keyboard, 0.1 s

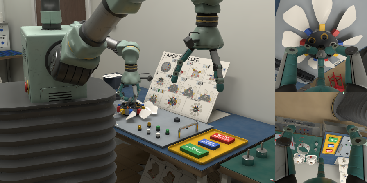R 187 241 984, 0 100 0, -35 0 93, 142, tips 0 -82 147, 71 41 147, -71 41 147. L -29 508 1638, 0 100 0, 38 0 -92, 22, tips 0 19 132, 15 -10 132, -17 -10 132. Base. Camera 584, 0 27 96, 100 0 0

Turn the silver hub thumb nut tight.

L> e12 x15
